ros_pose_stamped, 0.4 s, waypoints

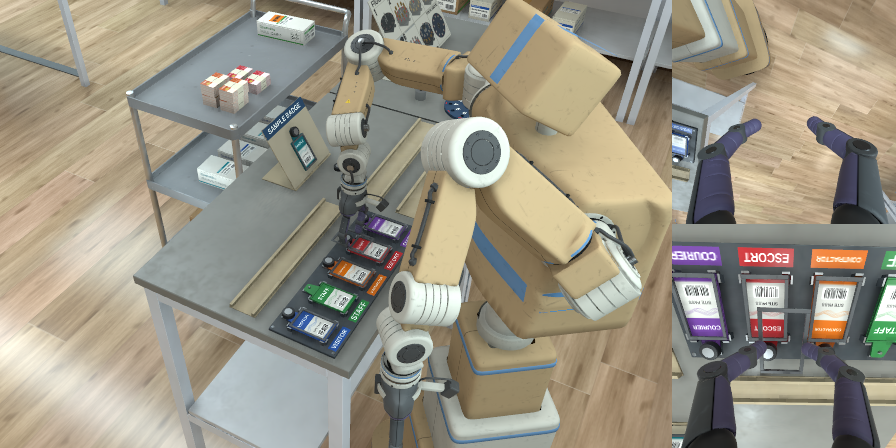R 297 -303 69, 0 0 -100, 61 80 0, 40, tips 0 -29 146, 0 29 147. L 324 332 226, 0 0 -100, 22 98 0, 53, tips 0 35 146, 0 -35 147. Base. Camera 492 925 1204, -9 -74 -66, -99 13 0
right_pose: {position: {x: 0.2967, y: -0.3030, z: 0.0694}, orientation: {x: 0.320, y: 0.948, z: 0.000, w: 0.001}}
right_gripper: {position: 0.0404}
right_thumb: {thumb_x: 0.0000, thumb_y: -0.0285, thumb_z: 0.1461}
right_index: {index_x: 0.0000, index_y: 0.0285, index_z: 0.1469}
left_pose: {position: {x: 0.3243, y: 0.3318, z: 0.2261}, orientation: {x: 0.109, y: 0.994, z: 0.001, w: 0.001}}
left_gripper: {position: 0.0534}
left_thumb: {thumb_x: 0.0000, thumb_y: 0.0353, thumb_z: 0.1459}
left_index: {index_x: 0.0000, index_y: -0.0346, index_z: 0.1467}
base: {forward: 0.0000, left: 0.0000, turn_left: 0.000}

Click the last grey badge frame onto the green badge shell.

right_pose: {position: {x: 0.3441, y: -0.1968, z: 0.0672}, orientation: {x: 0.328, y: 0.945, z: -0.001, w: -0.002}}
right_gripper: {position: 0.0256}
right_thumb: {thumb_x: 0.0000, thumb_y: -0.0126, thumb_z: 0.1412}
right_index: {index_x: 0.0000, index_y: 0.0047, index_z: 0.1389}
left_pose: {position: {x: 0.3245, y: 0.3327, z: 0.2257}, orientation: {x: 0.109, y: 0.994, z: 0.000, w: 0.001}}
left_gripper: {position: 0.0533}
left_thumb: {thumb_x: 0.0000, thumb_y: 0.0353, thumb_z: 0.1460}
left_index: {index_x: 0.0000, index_y: -0.0353, index_z: 0.1468}
base: {forward: -0.0001, left: 0.0002, turn_left: -0.001}
